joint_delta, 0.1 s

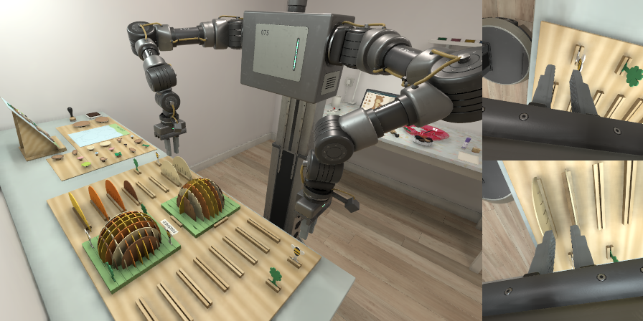R joints 87 31 -115 110 -66 -11 77, 454 -222 139, 0 0 -100, 100 0 0, 22. L joints 89 52 -124 112 -58 -13 57, 419 369 118, 0 0 -100, 100 0 0, 22. Torso joints 915. Base. Camera 913 555 613, -65 -58 -50, -69 72 5

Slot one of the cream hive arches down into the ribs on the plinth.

R484485487437527507454500 L502500500501499501501500 T499 B500500500
